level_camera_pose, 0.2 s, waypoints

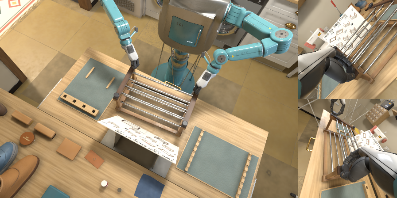R -36 1065 736, 0 100 0, 44 0 -90, 23, tips 14 28 124, 24 67 125, 6 66 125. L 333 1062 576, 1 100 -1, 56 1 83, 24, tips 15 -26 124, 24 -64 126, 6 -65 125. Base. Camera 1271, 5 90 43, 100 -5 0
R491766434500600500544500410023t500500500i500500500m500500500 L583766394501600499556501583024t500500500i500500500m500500500 B500500500

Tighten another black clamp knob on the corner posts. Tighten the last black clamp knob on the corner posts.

R492766434500600500511500401007t502512497i499494499m500494498 L583766394500600500581500559008t500496499i499505498m500502499
